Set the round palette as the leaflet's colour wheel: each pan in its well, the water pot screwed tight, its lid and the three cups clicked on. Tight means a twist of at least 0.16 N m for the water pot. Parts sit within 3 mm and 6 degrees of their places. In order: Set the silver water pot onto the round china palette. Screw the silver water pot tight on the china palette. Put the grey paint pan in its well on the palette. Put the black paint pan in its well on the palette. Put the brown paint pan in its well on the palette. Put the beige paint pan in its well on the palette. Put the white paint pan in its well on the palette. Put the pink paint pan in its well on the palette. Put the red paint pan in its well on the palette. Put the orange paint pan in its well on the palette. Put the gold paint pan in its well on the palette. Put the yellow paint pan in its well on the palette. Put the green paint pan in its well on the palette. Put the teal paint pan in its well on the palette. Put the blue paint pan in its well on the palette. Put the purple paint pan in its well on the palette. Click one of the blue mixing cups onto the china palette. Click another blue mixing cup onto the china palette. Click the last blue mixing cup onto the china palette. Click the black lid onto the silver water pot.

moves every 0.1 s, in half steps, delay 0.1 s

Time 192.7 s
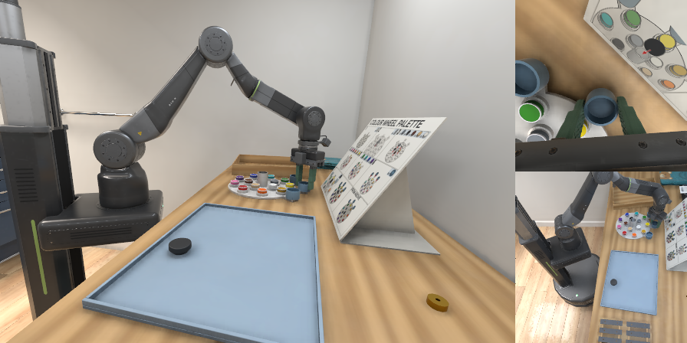C513 R544557446500600500561500421043e466449450

hold
hold
hold
hold
hold
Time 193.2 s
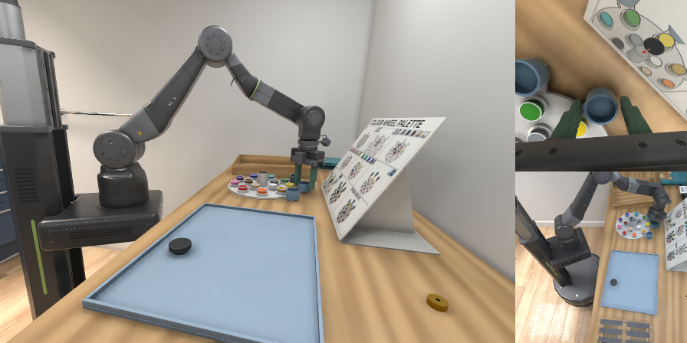C513 R544557446500600500561500421051e466448450

hold
R496488498
R495470497
R484452482
R466442458
R446446435500502500500
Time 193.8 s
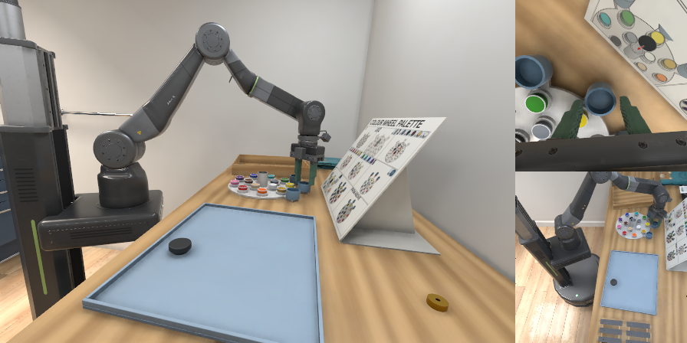C513 R541548442500600500561500421051e460443447

R436464423
R433482418
R430496415498500501500
R430502415
R430504415498502501500
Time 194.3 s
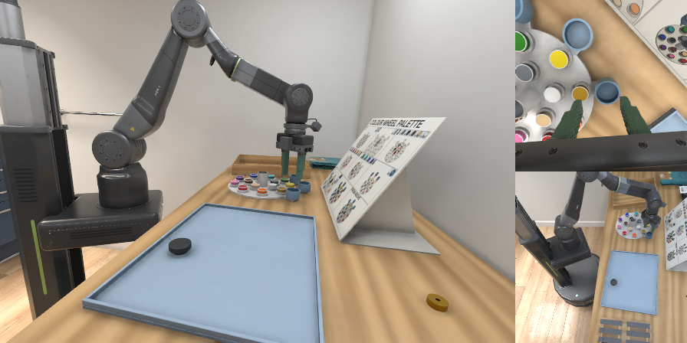C513 R525544422500600500560500420051e448435437

R430504415
R430504415
R429506416
R429504416
R430504415500502500500
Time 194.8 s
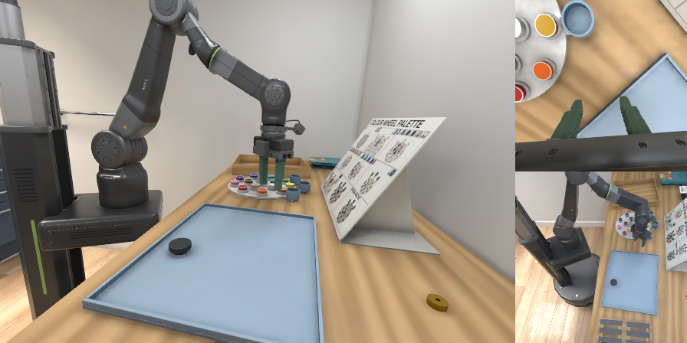C513 R507545399500600500559500420051e439431428

R430504415
R429506416
R431506417
R431506417
R430504415497502500500
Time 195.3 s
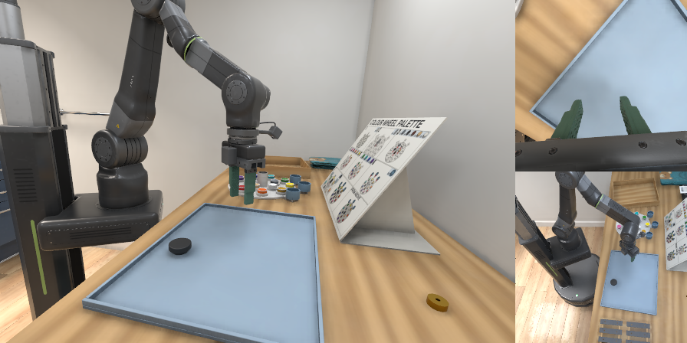C513 R489547376500600501559501419051e433429419

R429504416
R429506416
R435512421
R441520429498502501500
R456526448
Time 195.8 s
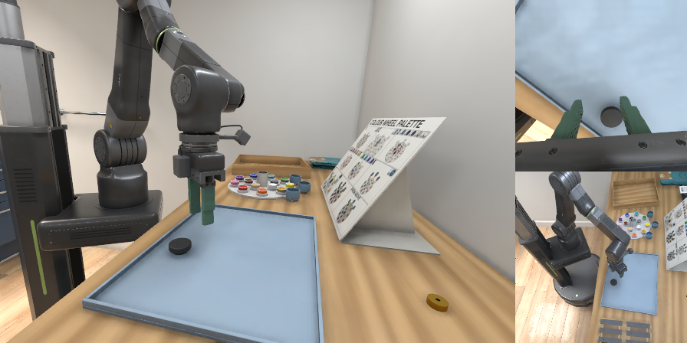C513 R472550354501600500558500418051e429431408

R475526471
R491518489
R499508498
hold
R500500503
